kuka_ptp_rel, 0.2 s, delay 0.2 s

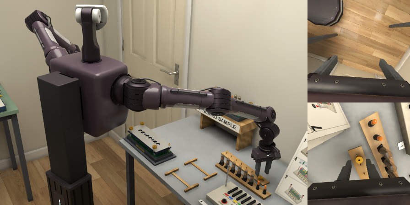R joints 85 51 -125 39 -60 27 33, 511 -583 851, 0 0 -100, -80 60 0, 38. L joints -12 127 -28 111 -39 22 115, 344 507 966, 0 0 -100, 0 100 0, 110. Torso joints 775. Base. Camera -716 -944 1741, 70 57 -42, 63 -77 1

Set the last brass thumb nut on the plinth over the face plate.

R: PTP_REL {A1 -2.40, A2 -1.31, A3 0.35, A4 -1.95, A5 1.52, A6 0.76, A7 0.50}
L: PTP_REL {A1 -0.08, A2 -0.01, A3 0.09, A4 -0.04, A5 -0.03, A6 0.01, A7 0.02}
